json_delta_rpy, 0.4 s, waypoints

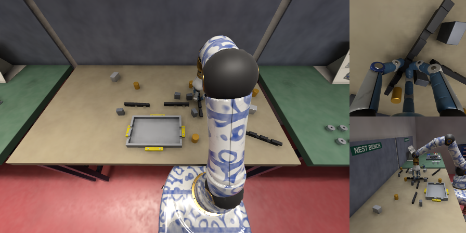R 505 19 888, -1 0 -100, 1 100 0, 8, tips 0 -16 146, 6 8 142, -6 8 142. Base. Head 0 55. Camera 12 151 1416, 57 0 -82, 0 -100 0

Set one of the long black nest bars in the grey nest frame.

{"arm": {"position": {"x": -26.3, "y": 26.2, "z": 53.0}, "rotation": {"roll": -0.2, "pitch": -0.1, "yaw": -5.7}, "grip": 0.00, "thumb": {"thumb_x": 0.0, "thumb_y": 20.3, "thumb_z": -11.3}, "index": {"index_x": -14.4, "index_y": -13.1, "index_z": -11.4}, "middle": {"middle_x": 14.4, "middle_y": -13.1, "middle_z": -11.3}}, "head": {"pan": -0.1, "tilt": -0.1}}
